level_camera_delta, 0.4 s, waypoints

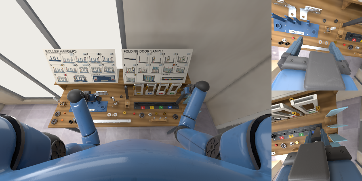R 417 719 423, 0 94 34, 100 0 0, 28. L -321 663 338, 0 92 39, 100 0 0, 94. Base. Head 0 58. Camera 956, 0 85 53, 100 0 0

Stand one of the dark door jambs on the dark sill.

R500503500500499500473 L499500500499501500500 B500500500 E498501
